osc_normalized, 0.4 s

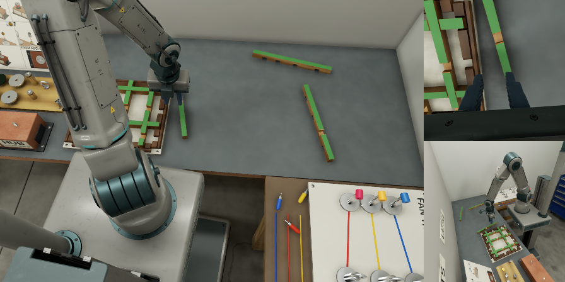R 405 16 943, 0 1 -100, 12 -99 -1, 31. Base. Camera -123 -218 1762, 45 10 -89, 19 -98 -2

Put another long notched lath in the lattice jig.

[0.179, -0.655, 0.003, 0.006, 0.005, 0.094, 0.44, 0.000, 0.000, 0.000]
